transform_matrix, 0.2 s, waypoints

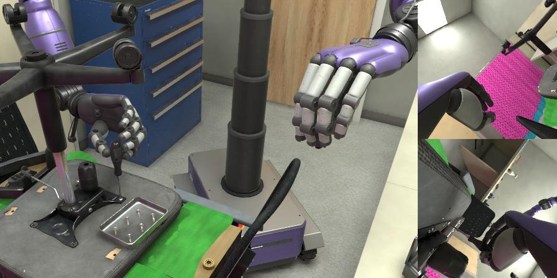R 536 -622 901, 99 -14 -3, 14 99 0, 26, tips 24 59 216, 36 111 220, 6 112 220, -22 104 212, -48 108 191. L 949 -258 1140, 31 -46 -83, -19 83 -53, 16, tips 26 -61 217, 37 -103 219, 7 -103 219, -22 -104 213, -49 -108 191. Camera 1647 -705 1605, -81 26 -52, 29 96 2
right matrix: -0.034 0.137 0.990 0.536 0.003 0.991 -0.137 -0.622 -0.999 -0.002 -0.034 0.901; gripper: 0.026; thumb: 0.024 0.059 0.216; index: 0.036 0.111 0.220; middle: 0.006 0.112 0.220; ring: -0.022 0.104 0.212; little: -0.048 0.108 0.191
left matrix: -0.931 -0.194 0.310 0.949 -0.325 0.827 -0.458 -0.258 -0.168 -0.527 -0.833 1.140; gripper: 0.016; thumb: 0.026 -0.061 0.217; index: 0.037 -0.103 0.219; middle: 0.007 -0.103 0.219; ring: -0.022 -0.104 0.213; little: -0.049 -0.108 0.191

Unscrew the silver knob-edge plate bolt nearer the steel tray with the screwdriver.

right matrix: -0.045 0.059 0.997 0.534 -0.007 0.998 -0.059 -0.623 -0.999 -0.010 -0.045 0.895; gripper: 0.011; thumb: 0.029 0.085 0.208; index: 0.035 0.094 0.215; middle: 0.007 0.101 0.216; ring: -0.022 0.105 0.212
left matrix: -0.931 -0.194 0.310 0.950 -0.325 0.828 -0.457 -0.259 -0.168 -0.527 -0.833 1.140; ring: -0.022 -0.105 0.213
